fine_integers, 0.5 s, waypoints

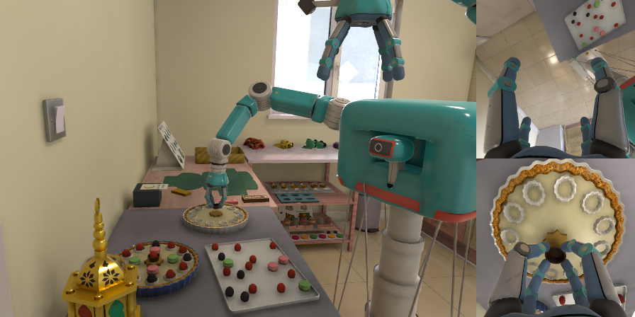R 443 -473 834, 4 0 -100, -25 97 -1, 29, tips 0 -21 124, 20 0 124, 0 21 124, -21 0 123. L 523 219 1296, 0 0 -100, 0 -100 0, 126, tips 0 73 123, 73 0 123, 0 -73 123, -73 0 123. Base. Camera 952 605 1272, -47 -85 -21, -88 48 2
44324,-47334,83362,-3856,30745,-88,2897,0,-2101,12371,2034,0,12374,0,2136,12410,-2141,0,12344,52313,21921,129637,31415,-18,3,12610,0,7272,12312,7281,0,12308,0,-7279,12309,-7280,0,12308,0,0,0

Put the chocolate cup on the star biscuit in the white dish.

44329,-47464,82262,-3859,30743,-121,1425,0,-1542,12181,1434,-100,12074,-100,1436,12110,-1541,-100,12143,52324,21965,129631,31412,-20,3,12610,0,7273,12312,7281,0,12308,0,-7279,12309,-7280,0,12308,-2,0,0
